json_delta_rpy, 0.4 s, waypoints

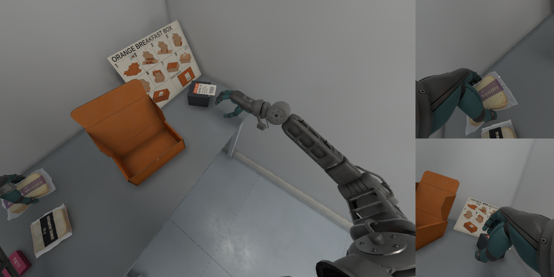R 583 -259 944, 44 51 -74, 75 25 61, 50, tips 15 14 124, 21 79 125, 4 79 126, -13 80 121. L 535 471 924, -4 4 -100, -92 -40 2, 87, tips 20 -13 125, 21 -115 119, 4 -115 121, -12 -116 117. Base. Camera 220 -27 1435, 45 -20 -87, -41 -91 0

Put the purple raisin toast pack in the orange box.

{"right": {"position": {"x": -0.6, "y": 0.8, "z": 0.8}, "thumb": {"thumb_x": -0.1, "thumb_y": 0.1, "thumb_z": 0.0}, "index": {"index_x": 0.8, "index_y": -0.5, "index_z": 0.0}, "middle": {"middle_x": 0.0, "middle_y": -0.1, "middle_z": 0.0}, "ring": {"ring_x": -0.3, "ring_y": 0.6, "ring_z": 0.4}}, "left": {"position": {"x": -42.0, "y": -68.8, "z": 10.0}, "rotation": {"roll": 0.3, "pitch": -0.1, "yaw": -27.1}, "grip": 0.74, "thumb": {"thumb_x": -0.2, "thumb_y": -4.7, "thumb_z": -0.3}, "index": {"index_x": 0.2, "index_y": 1.9, "index_z": 0.9}, "middle": {"middle_x": 0.0, "middle_y": 0.9, "middle_z": 0.2}, "ring": {"ring_x": -0.5, "ring_y": 0.8, "ring_z": 0.4}}}
